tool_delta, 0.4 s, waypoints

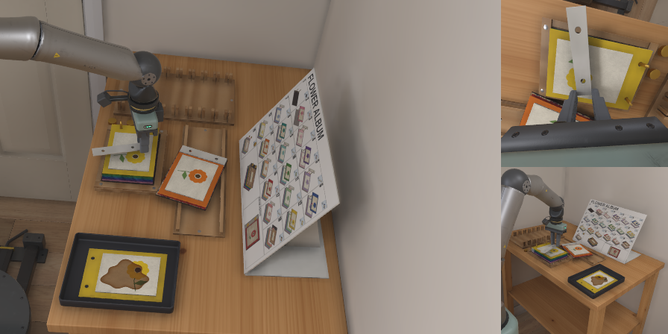R -126 1024 1021, 0 100 -1, -30 0 95, 23. Camera 1093, 10 72 69, 99 -13 0

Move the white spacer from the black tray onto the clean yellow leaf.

R468550496499500532491
